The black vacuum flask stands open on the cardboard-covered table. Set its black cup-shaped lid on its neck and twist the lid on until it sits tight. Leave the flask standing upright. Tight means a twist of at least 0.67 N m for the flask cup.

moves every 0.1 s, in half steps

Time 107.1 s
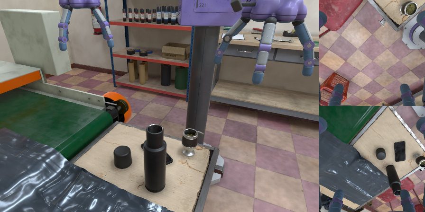C529 R431539446500600500591500458195t500390679i609500679m500609679r391500679 L567541384500600500409500542195t500610679i610500679m500390679r390500679

Rt500501500i499500500m500499500r501500500 Lt500499500i499500500m500501500r501500500
R500506496499498497500t500512500i488500500m500488500r512500500 L498504499499502502500t500488500i488500500m500512500r512500500
R501514491497496493500 L499508497498506503500i488500500m500512500r512500500
R500530481492492490500t500510499i489500499m500489499r511500499 L498518492495512508500t500490500i489500500m500511500r511500500
R502548471488488485500t500506499i490500499m500490499r510500499 L498526484490520512500t500494500i489500500m500511500r511500500
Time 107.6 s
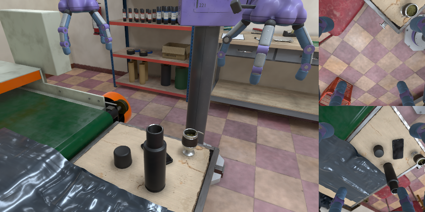C529 R432543443506600496592493462172t500404679i595500679m500595679r405500679 L566544383495600497412497548173t500597679i596500679m500404679r404500679

R504558464481484481500t500505500i489500500m500489500r511500500 L499532483487524516500t500495500i489500500m500511500r511500500
R504562464477482480500t500506500i488500500m500488500r512500500 L500534481486526517500t500495500i489500500m500511500r511500500
R503562466473484480500t500507500i487500500m500487500r513500500 L496534483486526517500t500493500i490500500m500510500r510500500
R503562466470484480500t500508500i488500500m500488500r512500500 L495534485486524517500t500492500i496500500m500504500r504500500
R504560464468486484500t500508500i488500500m500488500r512500500 L495534485485524516500t500492500i496500500m500504500r504500500
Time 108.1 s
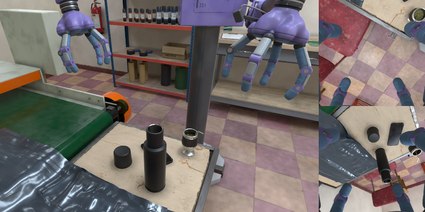C529 R433560433526594477593470481143t500414679i577500679m500577679r423500679 L565553378478597488427492568149t500586679i582500679m500418679r418500679

R504558464467488485500t500509500i488500500m500488500r512500500 L496534488483524515500t500497500i499500500m500501500r501500500
R506558461465490484500t500509500i488500500m500488500r512500500 L495536490483524515500t500495501i484500500m500516500r516500500
R508560462464490486500t500510500i488500500m500488500r512500500 L494536491483524515500t500497500i498500500m500502500r502500500
R508560465463492488500t500510500i495500500m500495500r505500500 L493536493481522514500t500494500i492500500m500508500r508500500
R512562467463496490500t500512500i495500500m500495500r505500500 L492536495480522516500t500499499i506500500m500494500r494500500
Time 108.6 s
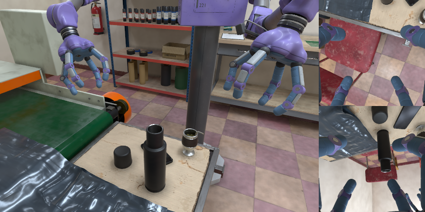C529 R436575423540578453590456502113t500430679i562500679m500562679r438500679 L563562375462590479445496583133t500579679i574500679m500426679r426500679

R510564470463498490500t500512500 L491536496480522516500
R514564475462498492500t500503500i492500499m500492499r508500499 L489538498480522513500
R515562481460500496500t500512498i478500495m500478495r522500495 L488538500480522513500
R515560488461502498500t500505499i494500499m500494499r506500499 L488538500479522515500
R515556495461506501500t500501500i507500501m500507501r493500501 L488538500477520514500
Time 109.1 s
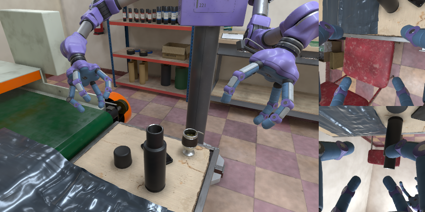C529 R440590417544556429587455519085t500444678i548500677m500548677r452500677 L559572374446579472464507593139t500580679i579500679m500421679r421500679

R513550501462508504500 L486538503478520512500
R513544506466512509500 L485538505478520512500
R512536508468516513500 L485538505475520513500
R512528510472518518500 L486538507475520513500
R510522511478520519500 L485534509478518512500
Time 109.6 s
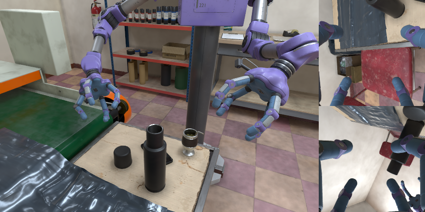C529 R442600418529536411594471519099t500440678i559500678m500559678r441500678 L555581375432566468480525595140t500580679i579500679m500421679r421500679

R509518508488520518500 L486530507481516511500
R507514507495516516500 L487526506483512508500
R508506503497512512500 L490522505487508506500
R506504502500512512500 L491518506490508505500
R505506503501512513500 L491516506490508505500
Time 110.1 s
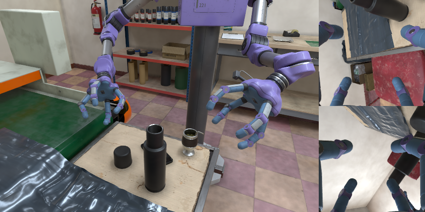C529 R443602420511535407599485507099t500440678i559500678m500559678r441500678 L551587377425557467487537592140t500580679i579500679m500421679r421500679

R509510501507510514500 L488522507487510506500
R514514500512510515500 L487524508484510506500
R519518500517510518500 L487526508483510508500
R523522501523510520500 L482528512480512509500
R524522496529506518500 L477534516477514509500
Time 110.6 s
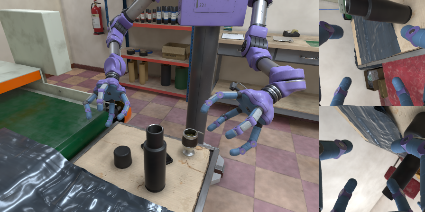C529 R447607420497547412600500497100t500440678i559500678m500559678r441500678 L547593379418546467494551586140t500580679i579500679m500421679r421500679

R524524492532502516500 L475538517473514509500
R525524490536498514500 L475538520473514509500
R523524486536494511500 L479530517478510507500
R523524484537490510500 L486518510485506505500
R518524483536488507500 L492508505492504502500
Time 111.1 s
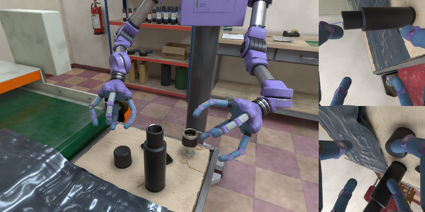C529 R453614417494572431599512504100t500440678i559500678m500559678r441500678 L541601383412535467498566575140t500580679i579500679m500421679r421500679

R515522481537488505500
R513522480537488505500
R514520478537486502500
R513520480537486502500
R510520480537486502500
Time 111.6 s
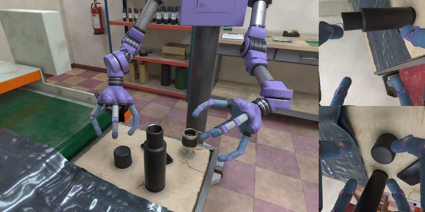C529 R457621413499591458597511521100t500440678i559500678m500559678r441500678 L541601383412535467498566575140t500580679i579500679m500421679r421500679

R510518480535486501500
R510516480535486501500
R512516482536486504500
R514514483536486504500
R514512485531488503500
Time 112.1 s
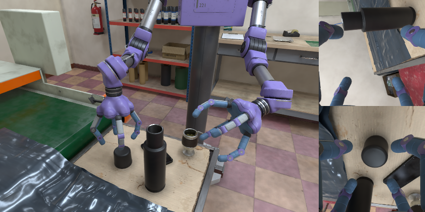C529 R460625409502599489593503536100t500440678i559500678m500559678r441500678 L541601383412535467498566575140t500580679i579500679m500421679r421500679

R512510489524488504500
R509508494517492504500
R505506496511496502500
hold
R503502499
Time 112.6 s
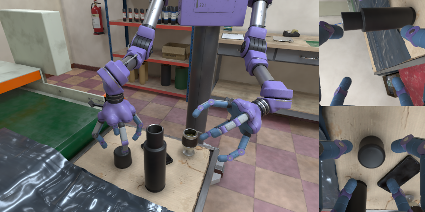C529 R462627408500600500591500541100t500440678i559500678m500559678r441500678 L541601383412535467498566575140t500580679i579500679m500421679r421500679

hold
hold
R500508500t500503500i497500500m500497500r503500500
R500518500t500504500i496500500m500496500r504500500
R501536498
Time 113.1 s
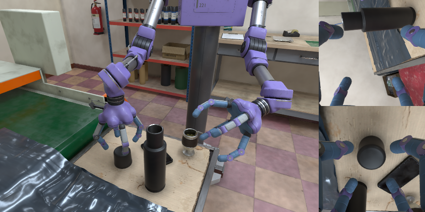C529 R462630408500600500591500541094t500443678i557500678m500557678r443500678 L541601383412535467498566575140t500580679i579500679m500421679r421500679

R502550497t500504500i496500500m500496500r504500500
R503558499t500502500i496500500m500496500r504500500
R500556500t500512498i482500496m500482496r518500496
R500548500t500504499i494500499m500494499r506500499
R500538500t500513497i483500495m500483495r517500495
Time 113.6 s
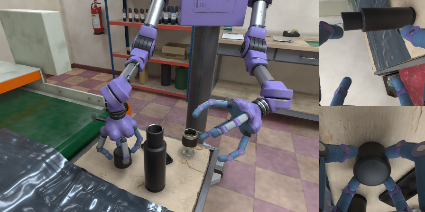C529 R462644407501600500591499541074t500452677i545500677m500545677r455500677 L541601383412535467498566575140t500580679i579500679m500421679r421500679

R500526500t500495502i509500503m500509503r491500503
R500518500t500494502i511500503m500511503r489500503
Rt500500501i499500501m500500501r500500501 L500502500
Rt500518495i475500492m500475492r525500492
Rt500530488i457500481m500457481r543500481
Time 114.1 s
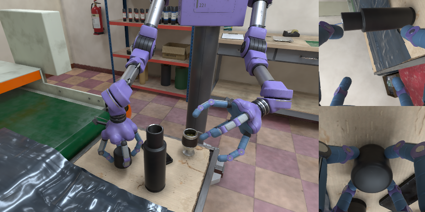C529 R462647408500600500591500541067t500456677i543500677m500543677r457500677 L541601384412535467498566575140t500580679i579500679m500421679r421500679

Rt500498501i502500501m500502501r498500501
Rt500509497i485500495m499487496r515501495
Rt500521491i469500486m499470487r531501486
Rt500530486i458500478m499459479r542501478
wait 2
R500492500500494500500t500528487
R500484500500488500500
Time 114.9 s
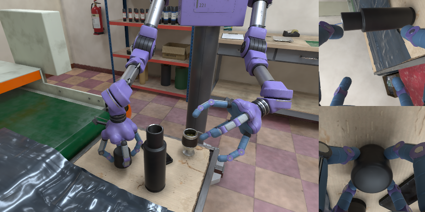C529 R462646407500600500591500542065t500457677i543501677m500542677r457499677 L541601384412535467498566575140t500580679i579500679m500421679r421500679

R500470500500478500500i460499479
R500456500500468500500
R500438500500464500500
R501426498500464500500
R505420496500464500500
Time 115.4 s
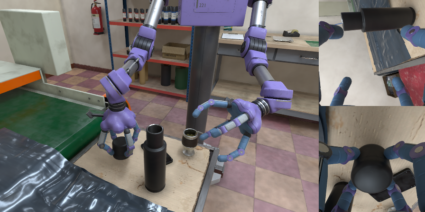C529 R462633407500600499576501566065t500457677i543501677m500542677r457499677 L541601384412535467498566575140t500580679i579500679m500421679r421500679

R509418494503462499500
R512420489503462499500
R515420484500464500500
R521424483500464500500
R525426480503464499500
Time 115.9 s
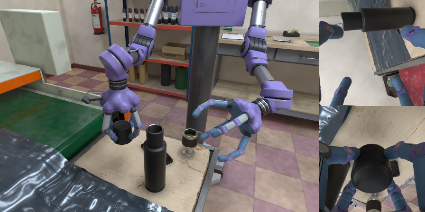C529 R466612404500600499549501587065t500457677i543501677m500542677r457499677 L541601384412535467498566575140t500580679i579500679m500421679r421500679

R528428475503464499500
R531430475501464498500
R534430474500464500500i459498479
R533430471500464500500
R536432471502464501500
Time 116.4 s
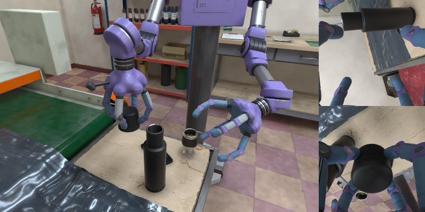C529 R475593398500600499516501599065t500457677i543500677m500542677r457499677 L541601384412535467498566575140t500580679i579500679m500421679r421500679

R536436471502464501500
R543442466501464498500
R547452461500464500500
R555472455500464500500
R559490453500464500500
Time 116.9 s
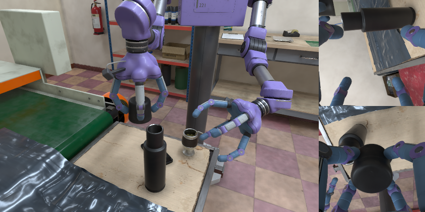C529 R486579388500600500482500598065t500457677i543500677m500542677r457499677 L541601384412535467498566575140t500580679i579500679m500421679r421500679

R552500457500464500500
R541502467498466499500
R527502477497474501500
R516502486497484501500
hold
